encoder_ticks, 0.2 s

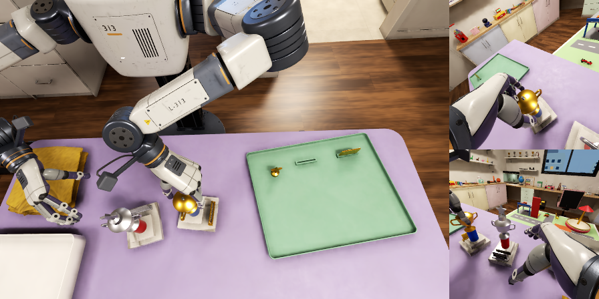R joints 79 61 -82 117 -113 34 -118, 553 -111 161, 5 61 -79, 96 19 21, 96, tips 15 -12 123, 21 106 124, 4 106 125, -13 107 122, -28 104 102. L joints 116 27 -116 105 78 -95 150, 571 161 164, 24 -8 -97, -31 -95 0, 45, tips 15 -6 124, 15 -87 126, 6 -44 72, -10 -41 62, -22 -40 56. Torso joints 590. Base. Camera 702 288 700, -44 -5 -89, 0 100 -6
2948,2742,1120,3379,763,2432,711,96,15,-12,123,21,106,124,4,106,125,-13,107,122,-28,104,102,3370,2353,730,3241,2931,964,3753,45,15,-6,124,15,-87,126,6,-44,72,-10,-41,62,-22,-40,56,590,0,0,2048

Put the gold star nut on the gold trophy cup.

2948,2742,1120,3378,763,2432,710,96,15,-12,123,21,106,124,4,106,125,-13,107,122,-28,104,102,3370,2353,730,3241,2931,964,3753,44,15,-7,124,15,-88,126,6,-43,74,-10,-41,64,-21,-40,58,590,0,0,2048
